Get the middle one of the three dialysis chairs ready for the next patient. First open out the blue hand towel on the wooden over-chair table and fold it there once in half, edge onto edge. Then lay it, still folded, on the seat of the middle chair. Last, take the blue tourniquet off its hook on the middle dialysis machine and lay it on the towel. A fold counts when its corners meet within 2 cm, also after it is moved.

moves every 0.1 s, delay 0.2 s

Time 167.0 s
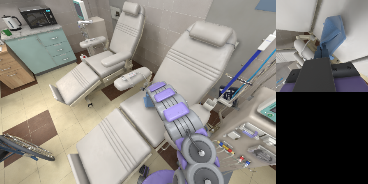C548 R536690413510579560488561422006e526594335 E522548

R496538464491499502500
R496538464491499502500
R497539462491499501500
R496539462491499501500
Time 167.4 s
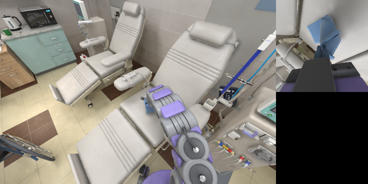C548 R534708398507587549488550414006e525600336 E522548

R497538463491499502500
R497531470492499502500
R499515484
hold
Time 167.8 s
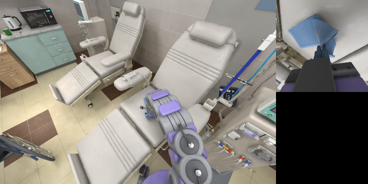C548 R532726382505593537489538408006e526610337 E522548

hold
hold
hold
hold
R499499500
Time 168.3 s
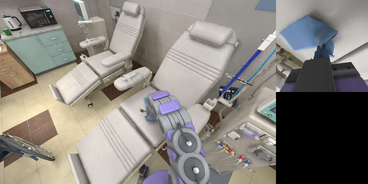C548 R532730378504594534489534407006e526613338 E522548

hold
hold
R500498499
hold
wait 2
